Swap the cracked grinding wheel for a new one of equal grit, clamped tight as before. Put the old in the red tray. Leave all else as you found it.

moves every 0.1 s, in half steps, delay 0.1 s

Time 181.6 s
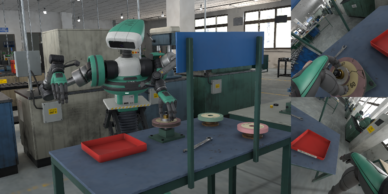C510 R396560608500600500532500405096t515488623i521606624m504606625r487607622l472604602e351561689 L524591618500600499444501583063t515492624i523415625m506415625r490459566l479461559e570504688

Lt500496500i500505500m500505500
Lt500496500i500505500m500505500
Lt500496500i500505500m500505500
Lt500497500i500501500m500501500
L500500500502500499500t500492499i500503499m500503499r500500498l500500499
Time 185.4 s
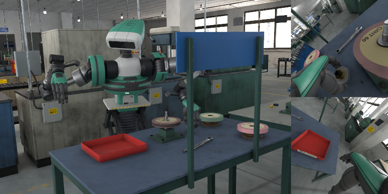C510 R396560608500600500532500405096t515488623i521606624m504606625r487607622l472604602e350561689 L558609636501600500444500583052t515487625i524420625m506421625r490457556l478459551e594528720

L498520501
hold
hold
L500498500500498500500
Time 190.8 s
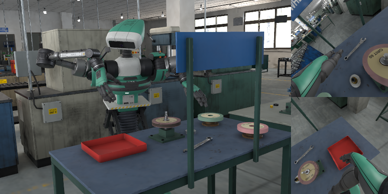C510 R462552612564571529477554419096t515488623i521606624m504606625r487607622l472604602e361511660 L558581635501600500444500583031t562400576i527358598m504349605r483364606l460388594e594522725

Rt505503501i500503499 Lr500494494l501494494
Rt534524502i501513494m500508499r500503499 Lt497498499
Rt557554489i503522488m500522494r499512496l498504497 Lr500499498
Rt552579469i505531477m500535486r497525488l494507495 Ll500499499
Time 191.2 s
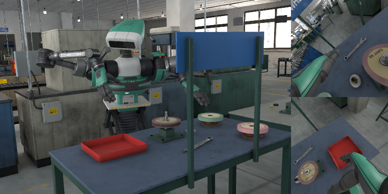C510 R462552612564571529477554419096t526494625i521610623m504608625r487607621l472604602e361511660 L558581635501600500444500583030t556397576i527357597m504347602r482356598l460378586e594522725

Rt514587454m500532484r496527484l491513489
Rt484565462m501521486r497519487l491515486
Rm501512489r498510492l494511489 Lt501500500
Rt487512493i501505495r499508492
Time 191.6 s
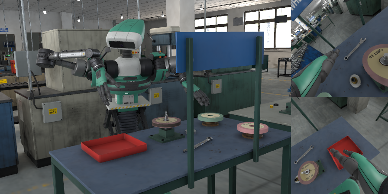C510 R462552612564571529477554419037t571590582i526637604m504647609r484637606l464614595e361511660 L558581635501600500444500583030t555396575i527357597m504347602r482355597l460377585e594522725

Rt493504498l498504495 Lt501500500
R509498501502502499500r499504495l498505494 L498496501499498503500t499500500
R527498503507508495500t498501500i500503496 L495490498499494509500
R546498504511514489500t500501499i500503496 L494482496501488519500
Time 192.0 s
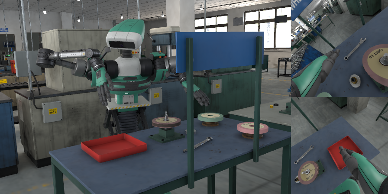C510 R463552612565570529477555420029t556603575i527642600m505653602r483644598l461619590e361510659 L557580635500600500443500582030t556396575i527357597m504347602r482355597l460377585e594522726

R563496504516520485500 L493476494501482525500
R572496504517524483500i501503496 L493474492500478528500
R576496507519524482500t501500500 L491474493501478530500
R576494507519524482500 L489474494501478530500
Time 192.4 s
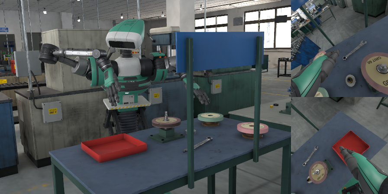C510 R476551612575561527473565429029t556604574i526642599m505653602r482645597l460621588e369504654 L555576634484599499434490575030t556396575i527357597m504347602r482355597l460377585e594521726

R578494507519524482500t501499500i500502497 L489474494501478530500
R580500508517524483500t499500500i500503496 L489474494501480530500
R583508509517524483500i500502497e559482471 L492476495501480530500
R581522510516520485500i500503496e562486472 L492474495501478530500
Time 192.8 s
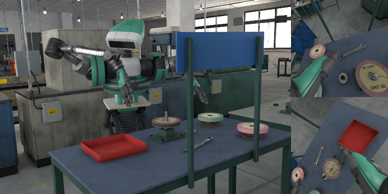C510 R494550614586547520471578444030t558603574i527642599m505653602r482645597l460621588e380497649 L552570632462593495427474563030t556396575i527357597m504347602r482355597l460377585e594521726

R573542513511512489500t497501500i500502497e565488473 L489474494501478530500
R556550513504508494500t500500501i500503496e557496476 L489476494501480530500
R537544512501504497500t501500500e539508479 L489476494501480530500
R520530507t501500500e521514483 L488476496501478530500
